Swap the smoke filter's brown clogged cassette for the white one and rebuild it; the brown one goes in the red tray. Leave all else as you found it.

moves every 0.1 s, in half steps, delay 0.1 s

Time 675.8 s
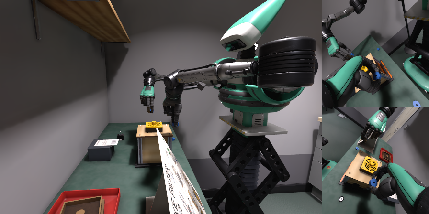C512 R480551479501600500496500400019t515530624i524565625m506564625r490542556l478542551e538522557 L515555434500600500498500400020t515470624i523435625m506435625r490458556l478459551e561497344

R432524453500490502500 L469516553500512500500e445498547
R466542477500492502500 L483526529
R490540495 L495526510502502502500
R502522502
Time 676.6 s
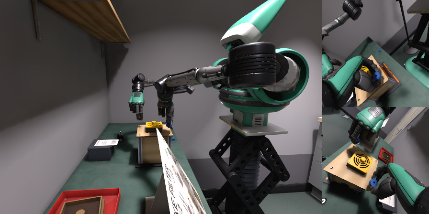C512 R471559472500600500502500400019t515530624i524565625m506564625r490542556l478542551e532524547 L511560441500600500492500400020t515470624i523435625m506435625r490458556l478459551e553498351

hold
R502500502
hold
R500506500 L502506498t502487497r500499500
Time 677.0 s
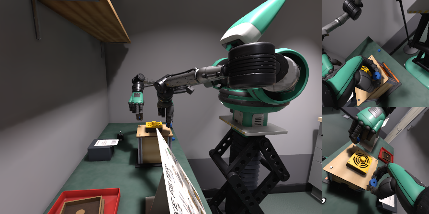C512 R471559473500600500502500400019t515530624i524565625m506564625r490542556l478542551e532525547 L511560441500600500492500400020t515470624i523435625m506435625r490458556l478459551e553498351

R500516500 L502518498
R500526502 L504528498
R500528502 L504530498
R500526502 L504526500
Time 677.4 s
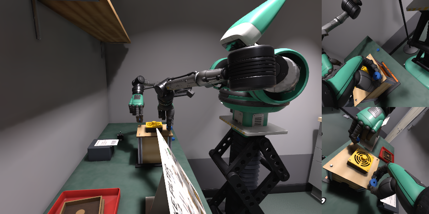C512 R471564473500600500502500400019t515530624i524565625m506564625r490542556l478542551e533526547 L511565441500600500492500400020t515470624i523435625m506435625r490457556l478459551e553500351

R500518500 L500518500
R500510500 L500512500
R502508500 L500508500
R502508500 L502508498
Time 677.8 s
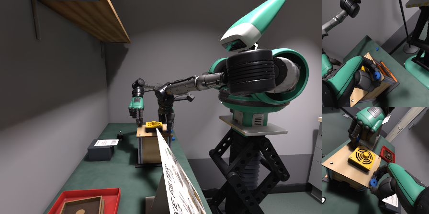C512 R471566473500600499502499400019t515530624i524565625m506564625r490542556l478542551e533527547 L511568441500600500492500400020t515470624i524435625m506435625r490457556l478459551e553502351

L500504498
hold
hold
R502508500502530500500 L500504498498532500500
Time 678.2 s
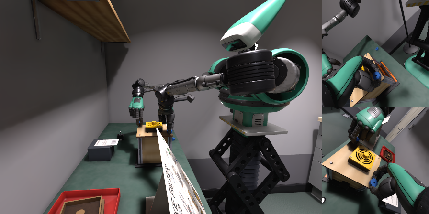C512 R471566473500600499502499400019t515530624i524565625m506564625r490542556l478542551e533527547 L511568441500600500492500400020t515470624i524435625m506435625r490457556l478459551e553502351

R502508500502562500500e526496543 L500504498498562500500e469514533
R500508502502578500500t504513497i499491498r500501499e528492547 L502504498500578500500
R500508502500578500500 L502502498500578500500
R500502498500578502500t504514496i498490497 L502504498498578498500
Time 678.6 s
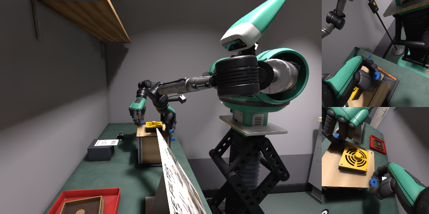C512 R471567473500600500455500411018t515529624i524564625m506562624r490543556l478542551e538526555 L511568441499600500446500416020t515470624i523435625m506435625r490457556l478459551e546505359

R500500496500578502500 L502502498498578498500e460506562
R500500496500578502500 L502502498498580500500
R500498498500574502500t503516496i499492498m500498500 L502502498500574500500
R498490496500548502500 L502498498500548500500
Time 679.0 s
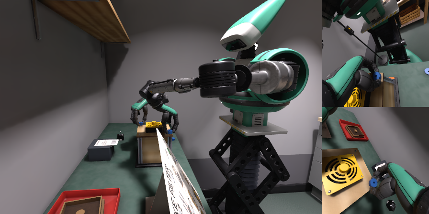C512 R471567474500600499415500447019t515529624i524564625m506561624r490543556l478542551e540527557 L511568441499600500410500456020t515471624i523436625m506436625r490457556l478459551e538507371

R498484496 L502492496
L502492496498504500500e495490508
Le498490504
R498488496500502502500
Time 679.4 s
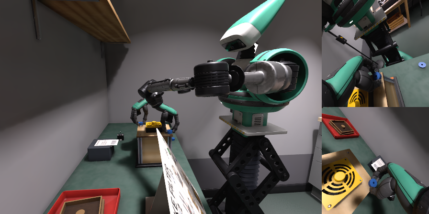C512 R471567474501600500411500454019t515529624i524563625m506562625r490543556l478542551e539527556 L511568441500600500407499464020t515471624i523435625m506436625r490457556l478459551e537506373

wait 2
Rt503513497i499494498 Lt501489497i500505499m500504499
Rt501504499i500498499m500499499 Lt500496499i500502499m500501499
Rt500499500i500501500m500501500 Lt500501500i500499500m500499500
Rt500499500i500502500m500502500 Lt500501500m500499500
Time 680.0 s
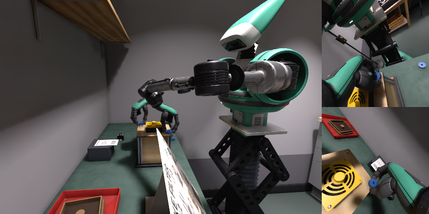C512 R471566474500600500411500455020t515527625i524564625m506561625r490543556l478542551e539527556 L511568441499600500407499464021t515471624i524435625m506435625r490457556l478459551e537506373

Rt500499499i500503500m500503500 L502496498t500502500i500498500m500498500
Rt501499499i500503500m500503500 Lt500502500i500497500m500498500
Rt501498499i500504500m500504500 Li500498500
Rt501498500 Lt501501500
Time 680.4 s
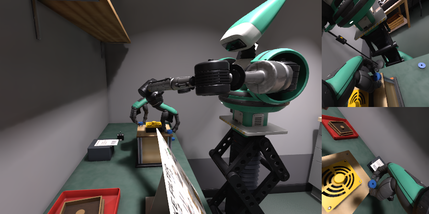C512 R471565473500600500411499455027t514524624i524567625m506565625r490543556l478542551e539526556 L511568441499600500407499464027t515474625i524432625m506432625r490457556l478459551e538505373

R500498500 Lt501501500r500500503l501502502
R502494500 L502494500t500501500r500500504l501502505
R502490500t500501500m500502500r500498504l501498502 L502490500i500499500m500499500r500501504l501502505
R500486500t500502500l500499503 L500486500r500504504l500501503
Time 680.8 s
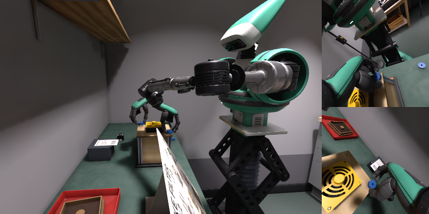C512 R471565473500600500411500455031t515522624i524569625m506567625r490543556l478542551e539526556 L511567441499600500407499464028t515475625i524432625m506432625r490457560l479461554e538505373

R500484500r500498507l501498506 L500484500r500502505l500500502
Ri499500500 Lr500502503l500500502
R500496500t500501500r500500504l500500503 Lr500500502
Rr500500502l500500502 Lr500500502l500500502
